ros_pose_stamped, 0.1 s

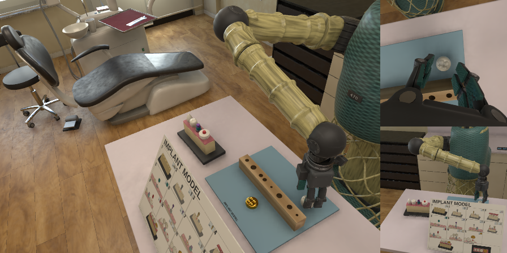R 558 215 67, 0 0 -100, 39 92 0, 52. Base. Camera 982 544 794, -20 -72 -66, -92 37 -12
pose: {position: {x: 0.5577, y: 0.2154, z: 0.0667}, orientation: {x: -0.199, y: -0.980, z: 0.002, w: 0.001}}
gripper: {position: 0.0520}
base: {forward: 0.0000, left: 0.0000, turn_left: 0.000}

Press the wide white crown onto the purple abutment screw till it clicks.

pose: {position: {x: 0.5574, y: 0.2150, z: 0.0646}, orientation: {x: -0.204, y: -0.979, z: 0.002, w: 0.001}}
